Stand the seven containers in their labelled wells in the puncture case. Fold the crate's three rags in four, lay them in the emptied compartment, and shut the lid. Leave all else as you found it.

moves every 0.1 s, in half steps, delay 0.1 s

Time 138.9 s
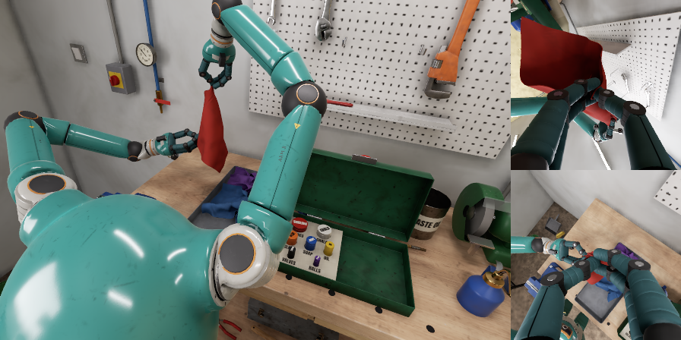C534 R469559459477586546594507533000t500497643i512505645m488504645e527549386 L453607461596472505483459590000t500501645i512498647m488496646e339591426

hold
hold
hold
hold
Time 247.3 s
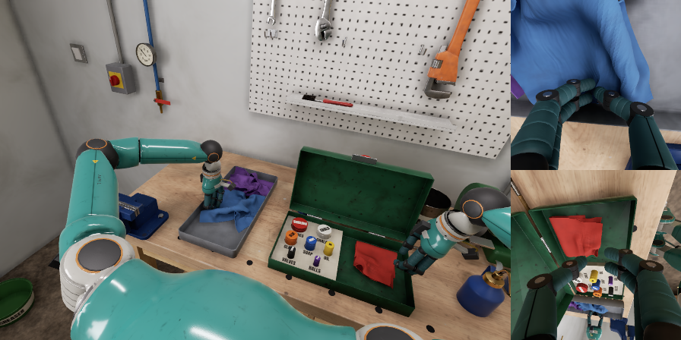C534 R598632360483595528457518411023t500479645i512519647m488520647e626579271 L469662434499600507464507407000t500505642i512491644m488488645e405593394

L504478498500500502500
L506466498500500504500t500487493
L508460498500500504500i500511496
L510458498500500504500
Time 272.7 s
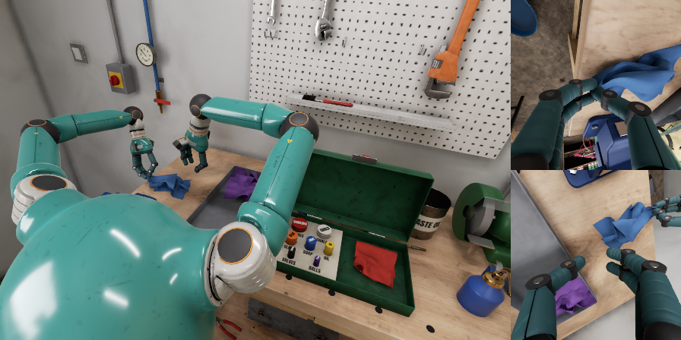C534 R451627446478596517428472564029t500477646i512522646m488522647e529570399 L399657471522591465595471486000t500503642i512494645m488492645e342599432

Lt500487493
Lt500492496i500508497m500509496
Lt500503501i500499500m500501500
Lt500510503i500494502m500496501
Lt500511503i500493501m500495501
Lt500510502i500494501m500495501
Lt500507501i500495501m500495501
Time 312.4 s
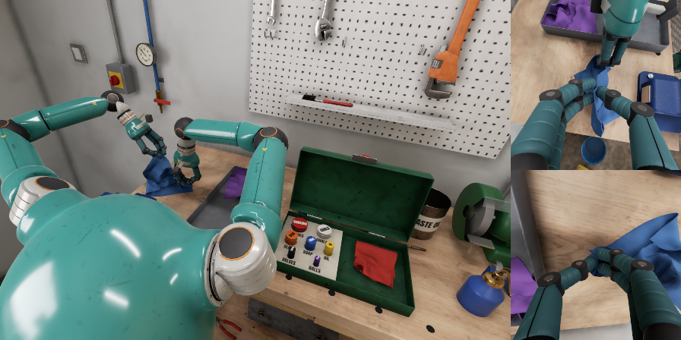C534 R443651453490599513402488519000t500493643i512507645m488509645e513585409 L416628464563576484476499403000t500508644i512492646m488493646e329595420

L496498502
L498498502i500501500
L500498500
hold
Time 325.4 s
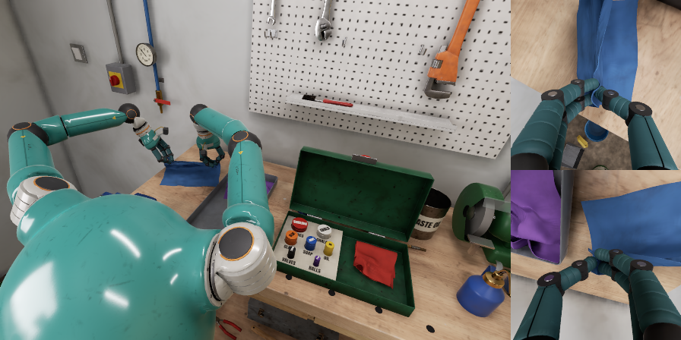C534 R463649484515597520401514506000t500493643i512506644m488510645e497590411 L416649484547588509507507400000t500505643i512496645m488496645e335600427

R502522474 L498522472498500500500
R502522474 L496522472
R502522476 L496522474
R502524478 L498522476
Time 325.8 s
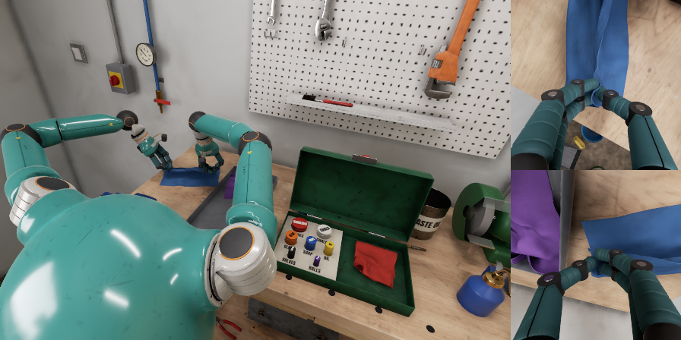C534 R463654479515597520401514506000t500493643i512506644m488510645e504590411 L416653478547588509507506400000t500505643i512496645m488496645e332600424

R502526480 L498524480
R502522484e512498498 L498520484e494494492
R502516488 L498516486
R502510492 L498510490
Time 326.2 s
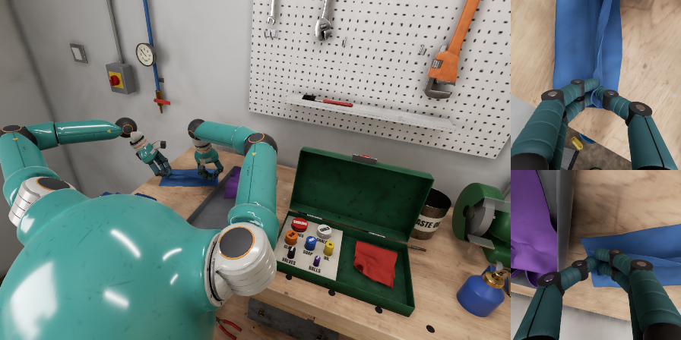C534 R463659474515597520401514506000t500493643i512506644m488510645e507591410 L416658474547588509508506400000t500505643i512496645m488496645e330600423

R502508494 L498508494
L498504498
hold
hold
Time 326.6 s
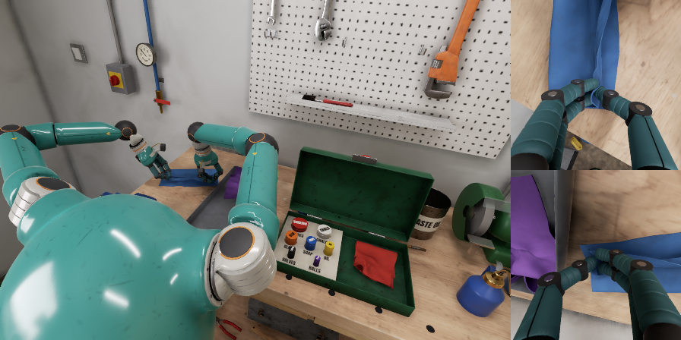C534 R463660473515597520401514506000t500493643i512506644m488510645e508591410 L416659473547588509507506400000t500505643i512496645m488496645e330600422

L498500498502500500500
L500500496504500500500
L500500494506500500500
L498502490510500502500
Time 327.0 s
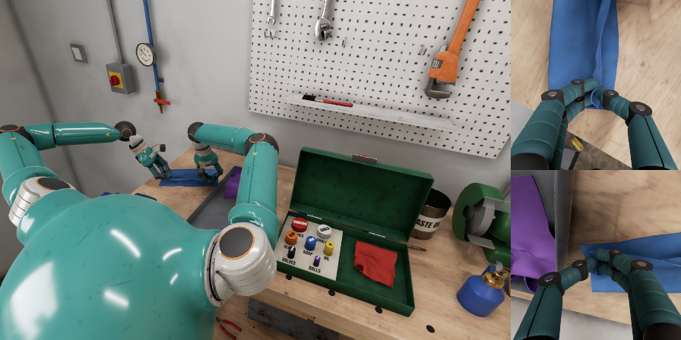C534 R463660473515597520401514506000t500493643i512506644m488510645e508591410 L416660472547588511507508401000t500505643i512496645m488496645e330600422

R502500498 L498502486512500502500
L498500484514500500500
L500500486514500500500
L500500488512500500500
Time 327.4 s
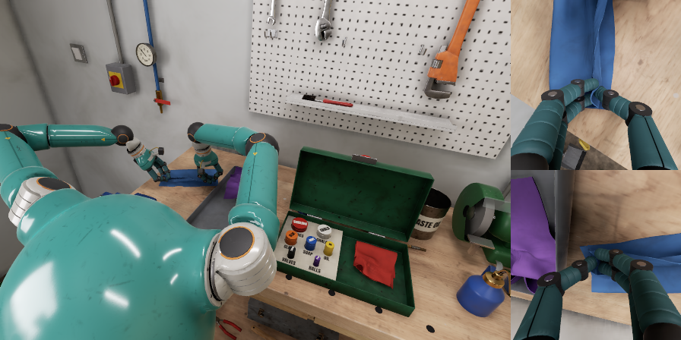C534 R462660473515597520401514506000t500493643i512506644m488510645e508591410 L416660470546586520508518402000t500505643i512496645m488496645e327598419

R504500500 L500500492508500500500
L498500494
hold
hold
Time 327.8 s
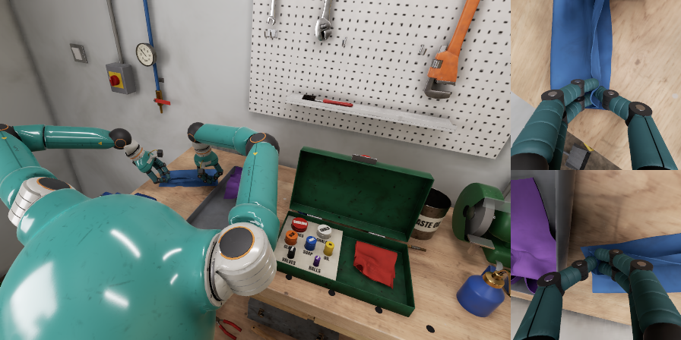C534 R463660472515597520401514506000t500493643i512506644m488510645e508591410 L416660469546585524508523403000t500505643i512496645m488496645e326597417

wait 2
Rt500512494i500492496m500488495 Lt500487493i500509496m500510495
Rt500503499i500499499m500495498 Lt500497498i500501499m500501498
Rt500494502i500506502m500502501 Lt500507501i500492501m500493500
Rt500492502i500507502m500503501 Lt500510502i500491502m500491501
Rt500491502i500508502m500503501 L500500500t500511503i500491502m500491502
Rt500495501i500504501 L502500500502500500500t500506501i500495501m500495501
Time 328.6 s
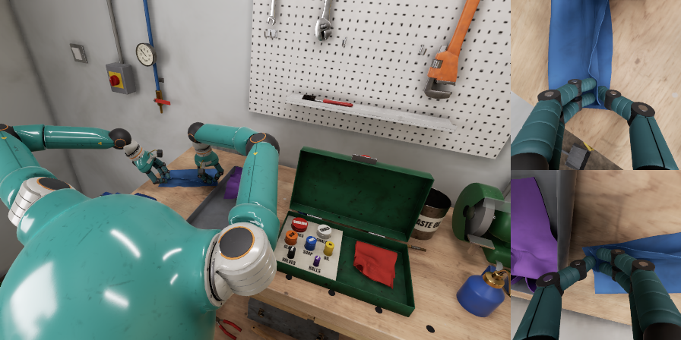C534 R463660473515597520401514506005t500489644i512510646m488512646e508591410 L415660469546585524508523403003t500510644i512490646m488490645e326597417

Lt500502500i500498500
Rt500498500i500502500m500503500 Lt500501500i500498500m500498500
R496498500t500498500i500503500m500503500 Lt500505500i500494500m500494500
R496496500i500502500 Lt500502500i500498500m500498500
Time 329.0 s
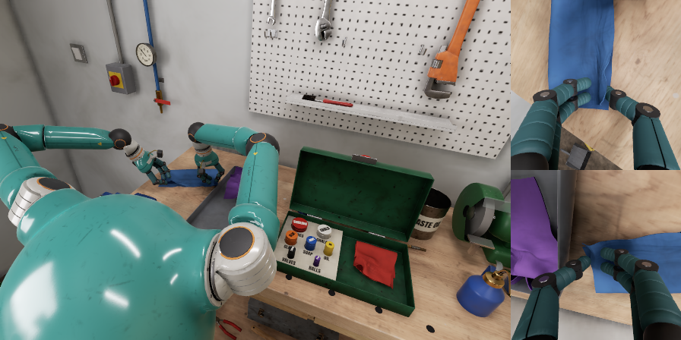C534 R463660473515597520401514506013t500484645i512514647m488514647e508591410 L416660469546585525508524403013t500516645i512485647m488485647e326597417

R496494500t500498500i500503500m500503500 L500498498t500505500i500495500m500495500
R498492502i500502500m500502500 L500496494
R498494500 L500496494
hold
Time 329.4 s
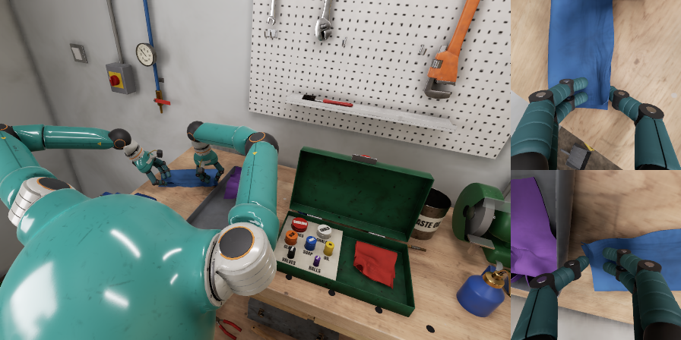C534 R462659473515597520401514506019t500482645i512518647m488518647e508590410 L416659468546585525508524403023t500521645i512480647m488480647e325597417

R500500500 L500498500
hold
hold
R500496500 L500498496
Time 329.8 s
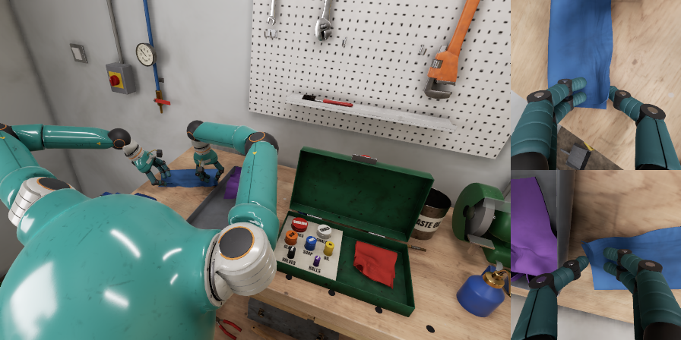C534 R462659473515597520401514506020t500481645i512518647m488518647e508590410 L416659468546585525508524403026t500522645i512479647m488479647e325597417

R498488500t500499500 L500492492
R498474500 L500480492
R500462500t500499500i500501500m500501500 L502466492
R504452496 L504454498498498500500
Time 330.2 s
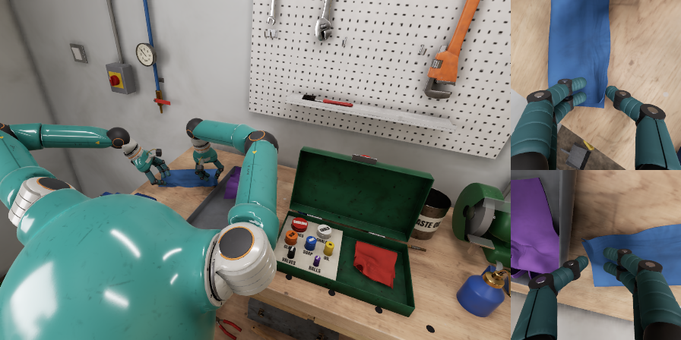C534 R462656473515597520401514506020t500481645i512518647m488518647e507589410 L416657466546585525508524403026t500522645i512479647m488479647e325595416

R510446490502498502500t500499500i500502500m500502500 L506448508496496500500
R512456488502496504500i500501500 L506458512492488502500
R510476490502494506500t500498500i500502500 L506478508486476502500
R508488490502492506500i500501500m500501500e528486492 L506490508484470502500
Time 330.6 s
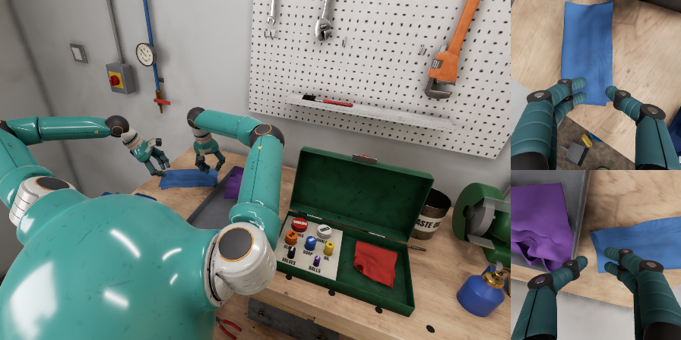C534 R463645471513597521401512505023t500480645i512520647m488520647e512583408 L417647467545586524512521403026t500522645i512479647m488479647e326593417

R508492490502492508500t500498500i500502500m500502500e532488490 L504492508482470502500
R508490488502492508500i500501500 L504492508482470502500
R510492488502492508500t500498500i500501500 L506492510482468502500
R510492486502492508500t500499500i500501500 L506494510482468502500
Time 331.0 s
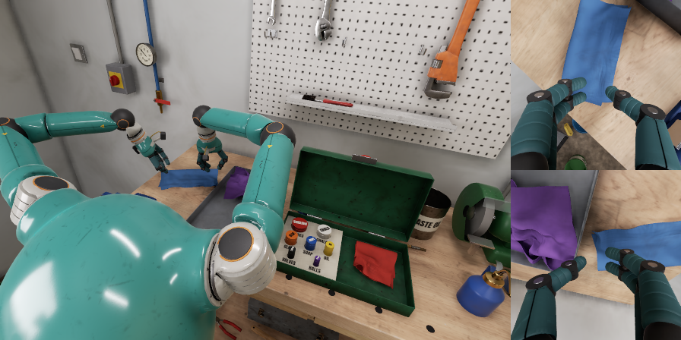C534 R465643469506597524400507499026t500478645i512521647m488521647e518581406 L417645469538590522534508406026t500522645i512479647m488479647e330594421

R510492486504490508500t500499500i500502500m500501500 L506492510484470502500
R510492486504490508500t500499500 L508492510484470502500
R512492484502492508500t500498500m500502500 L508492512482470500500
R512492484502492508500i500501500 L508494512482470500500
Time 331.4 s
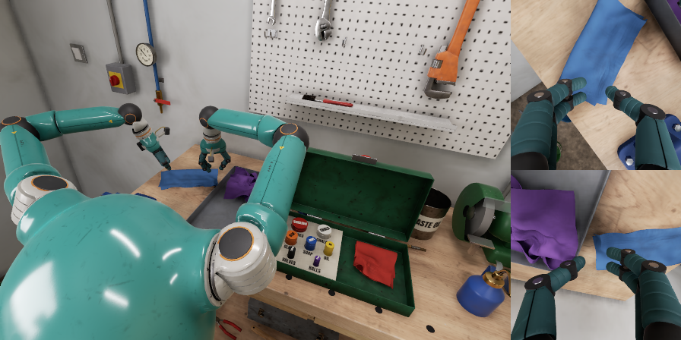C534 R467641466499596527400501492029t500477645i512523647m488522647e527580404 L419643471532593518555497417026t500522645i512479647m488479647e334594426

R510494486502492508500i500501500m500502500 L508494512482468502500e526494520
R510494486502492508500t500499500i500501500 L508494512482468502500
R512492484502492508500t500499500i500502500m500502500 L508494512484470502500
R510492484502492508500t500499500m500501500 L508496510484470502500
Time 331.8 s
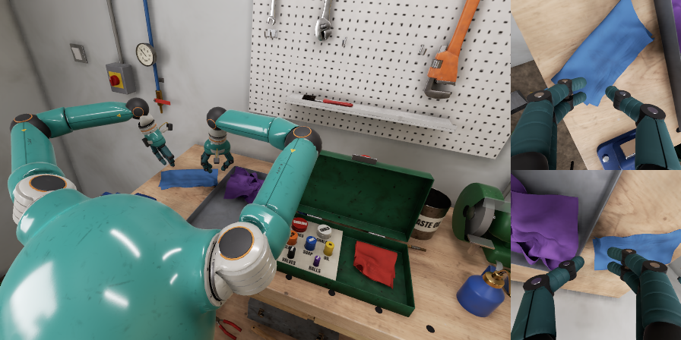C534 R469640462491596528401495486032t500475645i512524647m488524647e534580400 L420642473528595512574486434026t500522645i512479647m488479647e340594430

R510494486504492506500t500498500i500502500m500501500 L508496510482470502500
R510496484504490506500m500501500 L512496512484468502500
R510496484504490506500m500502500 L514494514490468502500
R510496484506492506500t500499500i500501500 L514496514492466504500
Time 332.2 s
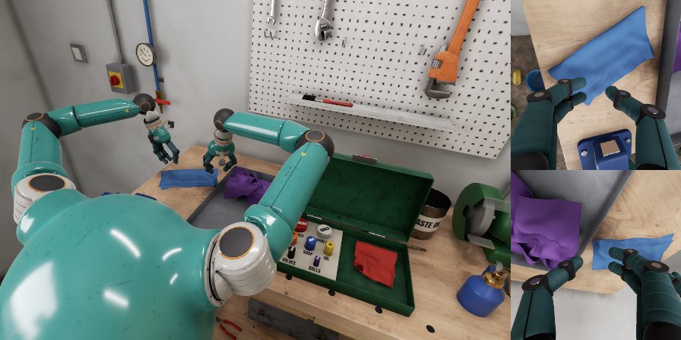C534 R471638459484594530403491479035t500473645i512526647m488525647e541581397 L422641475525597506587480455026t500522645i512479647m488479647e345594434

R508496482508492504500t500499500i500502500 L516496512492466504500t500499500i500501500m500501500
R508496482508490504500t500498500m500501500 L518498512494466504500
R508496482506490504500m500501500 L518498514494466504500
R510496482506492504500t500498500i500501500m500502500e526496478 L520498514494466504500
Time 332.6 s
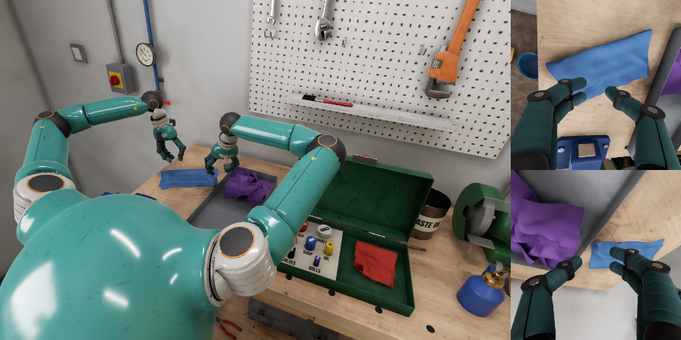C534 R473637455479592534405488472038t500472645i512527647m488527647e547582393 L426640478521598506596481480025t500521645i512480647m488480647e351594437

R510498482508490504500i500501500 L520500514494466504500
R508498482508490504500t500498500i500502500m500502500 L520500512494466504500
R508498482506492506500t500499500 L520500512494466504500
R508498482506490506500t500498500i500502500m500502500 L520500514494466506500
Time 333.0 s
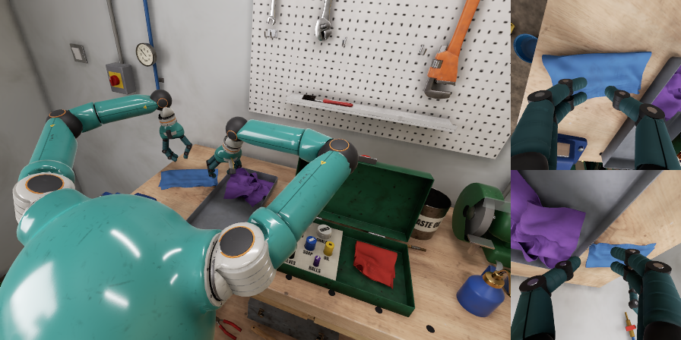C534 R475637451474589537407487464042t500470645i512529647m488529647e553582388 L430640481516599505598483507024t500521645i512480647m488480647e358594440

R508498484508490504500 L520500514494466506500e536490510
R508498484508490504500t500498500i500502500m500502500 L520500512494464504500
R508498484506490504500 L520500512494464504500
R506500484506492504500t500498500i500502500m500502500 L520504512494466504500
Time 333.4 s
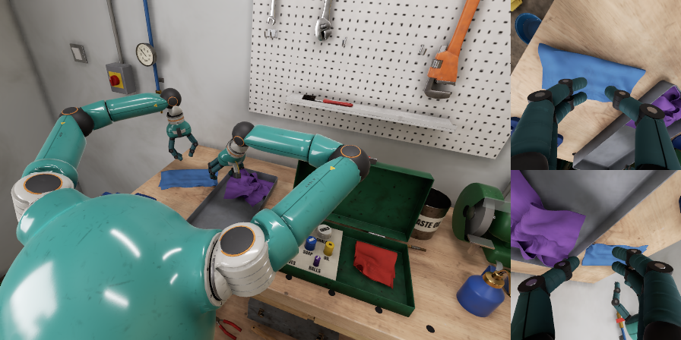C534 R477636448468586540411486457045t500468645i512530647m488531647e558583383 L435640484511599504593488534024t500521645i512480647m488480647e366592442

R506498486508492504500 L520502512496466504500
R506498486508492504500i500502500 L520504512496466502500
R504500486506492504500t500499500m500502500 L522506512496466502500
R504500488506492504500 L524508514496466500500
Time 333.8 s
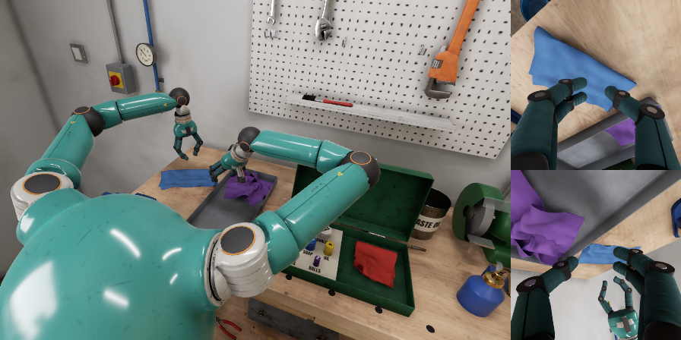C534 R478636444462582542414486450049t500466645i512532647m488532647e563584378 L439640487508600502581493558024t500521645i512480647m488480647e374592444

R504500490504494502500t500499500i500501500 L526510514498466500500
R504498490504496502500 L528512514500464500500
R502500490506496502500t500499500i500501500 L528512512500464498500
R502500490506496502500 L528514512500464498500
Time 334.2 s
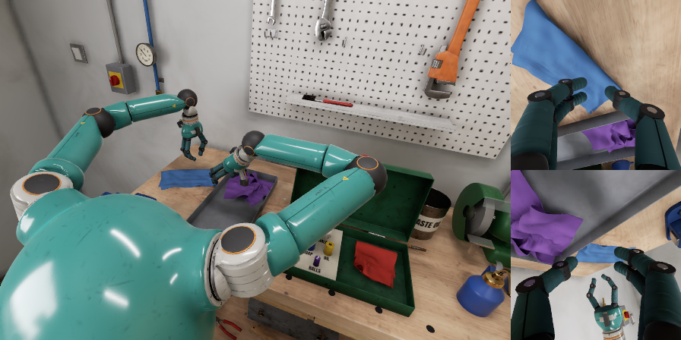C534 R479635442459580544417487446051t500466645i512533647m488534647e565585375 L445643490507600501563495578024t500521645i512480647m488480647e381593445

R502500490504494502500t500499500i500501500m500501500 L528516512500466498500
R502500492504494500500 L528516512500466498500
R500500494506496502500t500499500i500501500 L526514512500464498500
R500500492506496502500 L528514512500464498500
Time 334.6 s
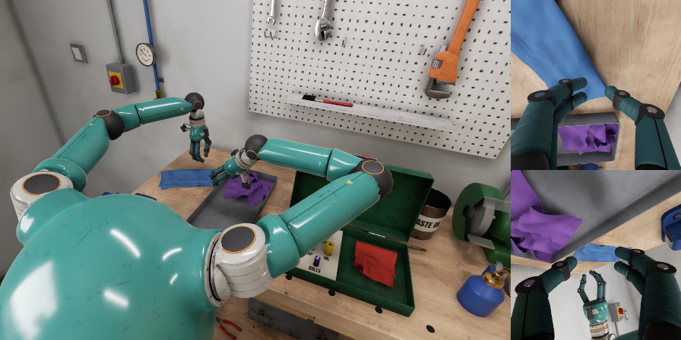C534 R479635440456578545419488442052t500465645i512534647m488534647e567586372 L451646492507600503540494592024t500521645i512480647m488480647e388595445

R502500492504496502500t500499500i500501500m500501500 L528516512500466498500
R502500494504496502500 L526516512500466500500
R500502494504496502500 L526514512500466500500
R500502494504496500500 L524512510500470498500
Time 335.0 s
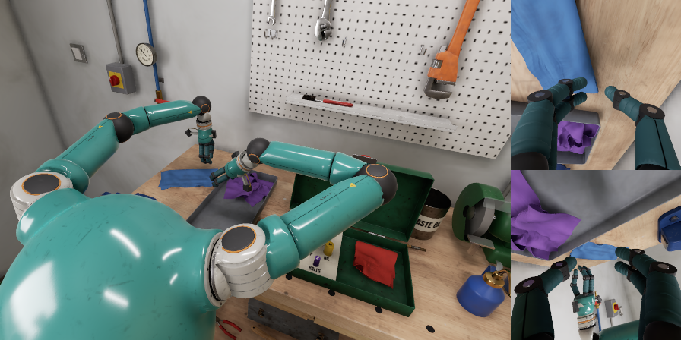C534 R479635438454575547421489439053t500464645i512535647m488535647e569587369 L457649495507600504513495599024t500521645i512480647m488480647e396597445

R500500494504496500500 L518510508500476498500
L512506506500484498500
R500500498502498502500 L508504504500490500500
L506502502
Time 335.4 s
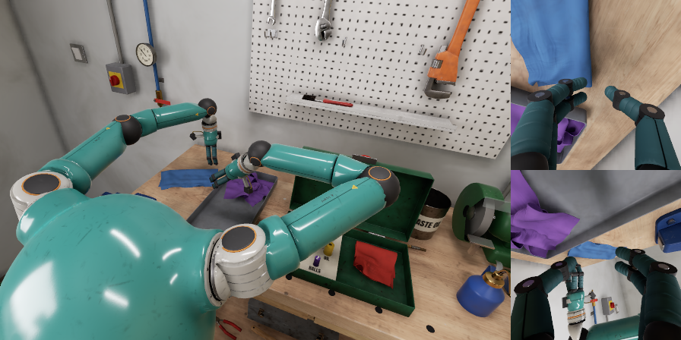C534 R479635437452574548423491437054t500464645i512535647m488535647e570587368 L461652497507600505495495600024t500521645i512480647m488480647e401598445

R502500500500500500500
hold
R500500500
hold
L500502500
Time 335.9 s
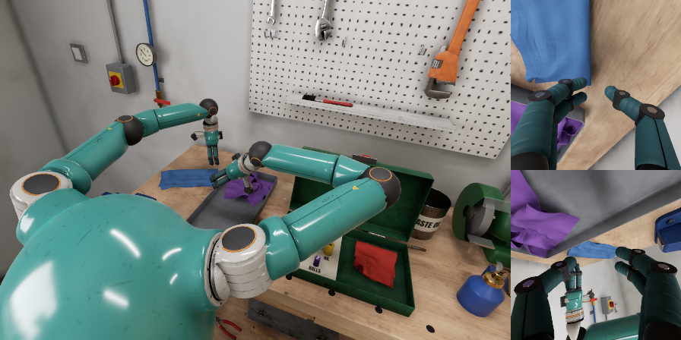C534 R479635437452573548423491437054t500464645i512535647m488535647e570587368 L462652497507600505493496600024t500521645i512480647m488480647e403598444

L498504498
L498508496498500502500
L498512494494500502500
L500518490492500502500
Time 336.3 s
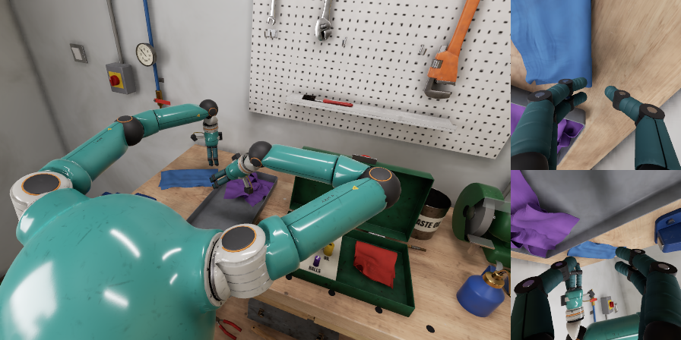C534 R479635437452573548423491437054t500464645i512535647m488535647e570587368 L462653496506600504493497600024t500521645i512480647m488480647e402598444

L498522488492500504500
L498522488492500504500
L498516490492500504500
L498512492
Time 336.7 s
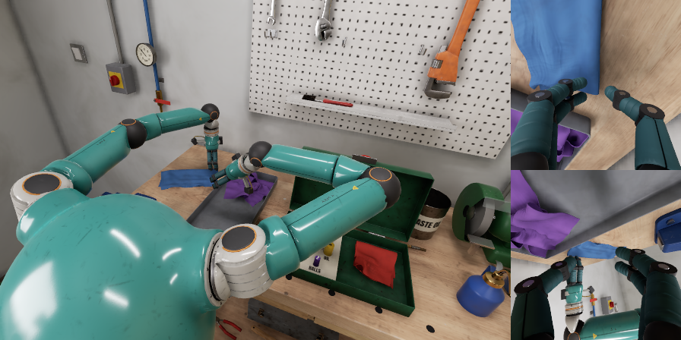C534 R479635437452573548423491437054t500464645i512535647m488535647e570587368 L461657494504600498493503600024t500521645i512480647m488480647e404601444

L498508496498500502500
L498504498
L500500498498500500500
hold
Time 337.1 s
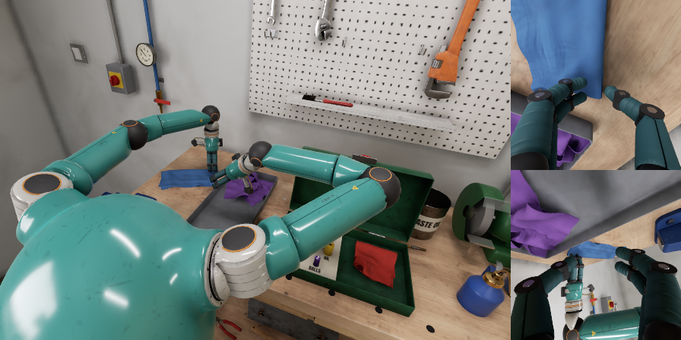C534 R479635437452573548423491437054t500464645i512535647m488535647e570587368 L461659493502600496493504600024t500521645i512480647m488480647e405602444

L502500500
hold
hold
L500502500
L500504500
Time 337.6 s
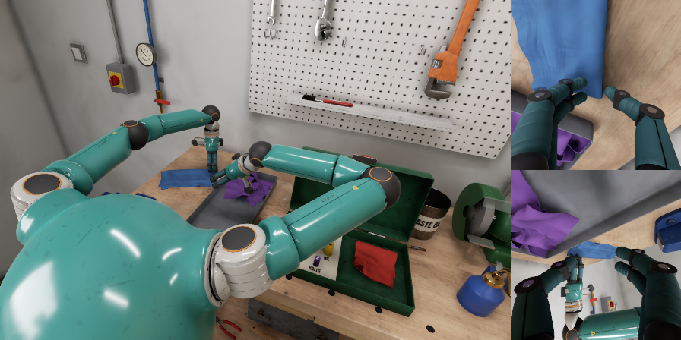C534 R479635437452573548423491437054t500464645i512535647m488535647e570587368 L461659493503600495493505600024t500521645i512480647m488480647e406602444

L500506500
L500506500
L500508500
L500508500
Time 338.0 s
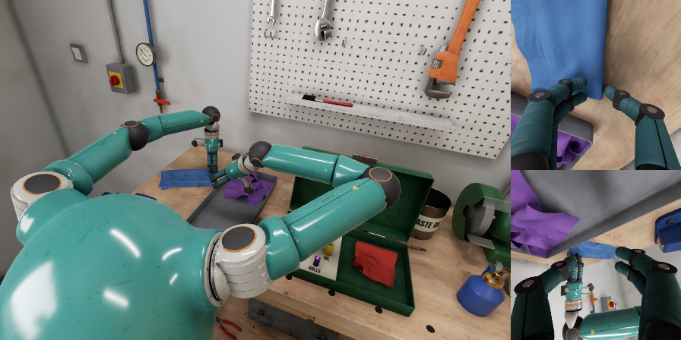C534 R479635437452573548423491437054t500464645i512535647m488535647e570587368 L461660493503600495493505600024t500521645i512480647m488480647e406602444

L498508500
L498508500
L500508500
L502508500
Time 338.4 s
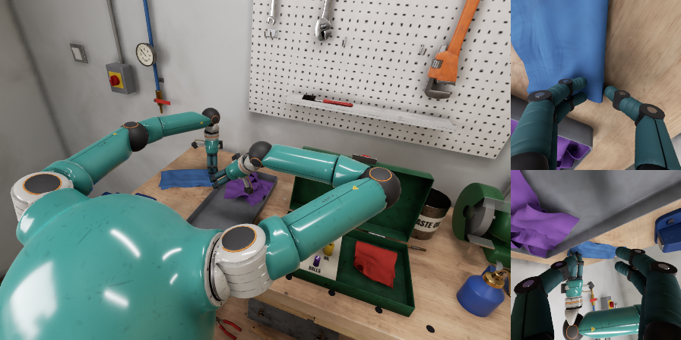C534 R479635437452573548423491437054t500464645i512535647m488535647e570587368 L461662493503600495493505600024t500521645i512480647m488480647e406603444

L500506500
L500500500
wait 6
L500502502
L500504502
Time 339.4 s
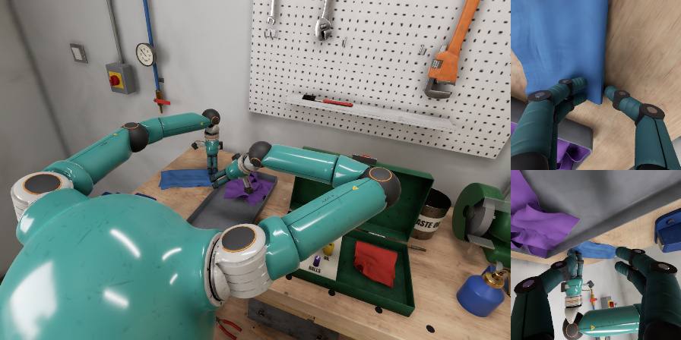C534 R479635437452573548423491437054t500464645i512535647m488535647e570587368 L461662493503600495493505600024t500521645i512480647m488480646e406603444

L500506500
Lt500499500i500501500
Lt500497499i500502499m500502499
L500508500t500491497i500507498m500507498
Lt500485494i500512496m500512496
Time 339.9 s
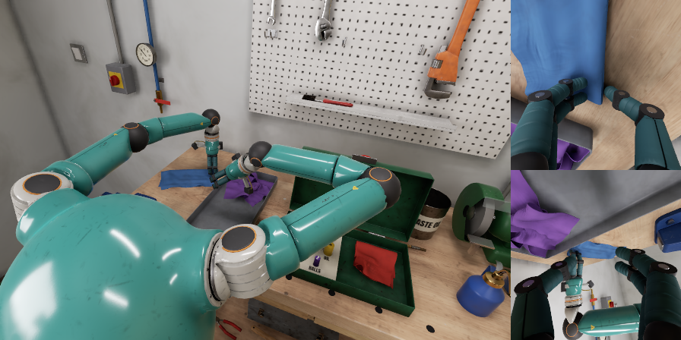C534 R479635437452573548423491437054t500464645i512535647m488535647e570587368 L461663493503600495493505600021t500520645i512481646m488481646e406604444

Lt500483493i500514496m500513496
Lt500485494i500512496m500512496
Li500509497
L500504500t500496499i500505499m500505499
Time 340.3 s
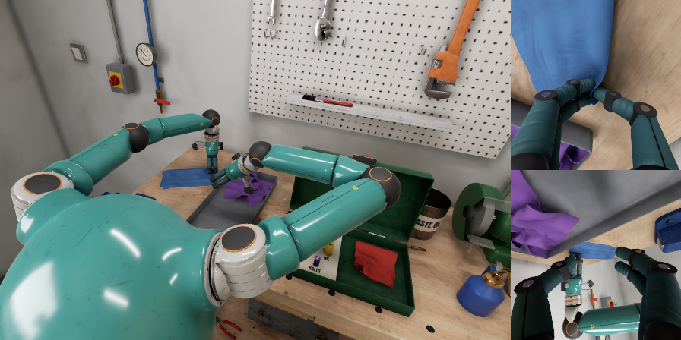C534 R479635437452573548423491437054t500464645i512535647m488535647e570587368 L461663493503600495493505600000t500505640i512492643m488491643e406604444

L500506500t500500501i500502500m500502500
Lt500502502i500500501m500500501
Lt500503503i500499502m500499502
Li500499501m500499501
L500508500t500501501
Lt500495498i500502500m500502500
Lt500493497i500504499m500504499
L500506500t500488494i500508497m500508497
Lt500486493i500510496m500511496
Lt500486493i500510496
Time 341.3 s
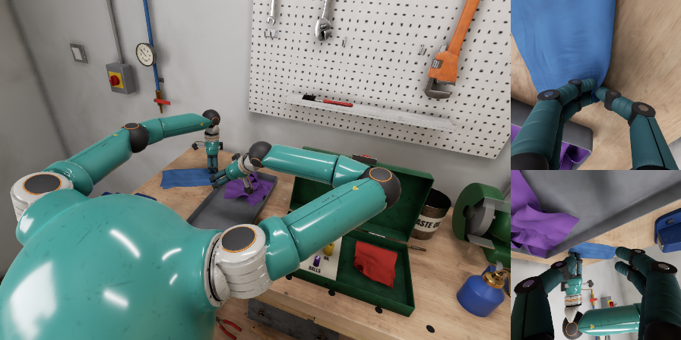C534 R479635437452573548423491437054t500464645i512535647m488535647e570587368 L461663493503600495493505600000t500507643i512494644m488493644e406604444

Lt500486493
Li500510496m500511496
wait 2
L498504500
L498500500i500510496
L498492500t500485493
L500484500i500510496
